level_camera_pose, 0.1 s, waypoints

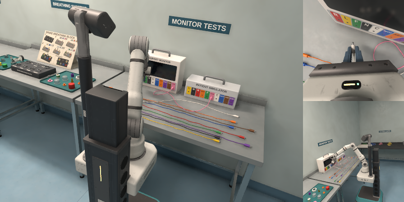R -20 645 1526, 1 91 42, 100 0 -4, 11. Base. Camera 1557, 3 47 88, 100 -7 0
R495661631501591542600500496011 B500500500

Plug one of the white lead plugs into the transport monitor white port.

R505665632511591540596500473000
